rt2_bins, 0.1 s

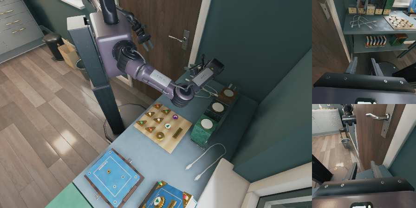R 499 -119 138, -16 88 -45, 98 21 6, 41. L 330 226 110, 28 -77 -57, -94 -34 0, 40. Base. Camera -18 -829 835, 21 56 -80, 94 -35 0

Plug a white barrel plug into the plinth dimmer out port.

0 132 124 113 121 129 130 161 128 128 128 128 128 128 163 128 128 128
